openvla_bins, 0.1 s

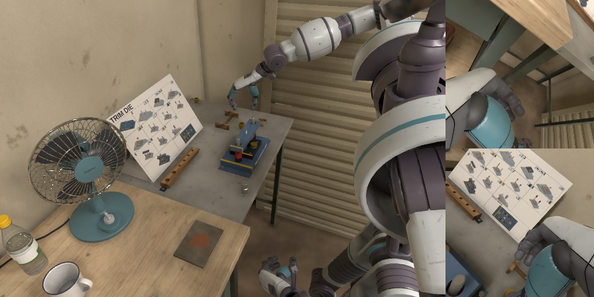R 94 -192 1346, 1 78 62, -99 -9 14, 57, tips 21 19 153, 33 97 154, 9 97 155. L 201 376 993, 48 -19 85, 82 -25 -52, 40, tips 21 -27 153, 30 -88 155, 6 -88 154. Base. Camera 1695, -4 -78 -62

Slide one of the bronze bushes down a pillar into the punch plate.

129 133 145 128 124 126 121 128 128 128 128 128 128 128 128 128 128 128 128 128 128 128 87 128 128 128 128 128 128 128 128 128 128 128 128
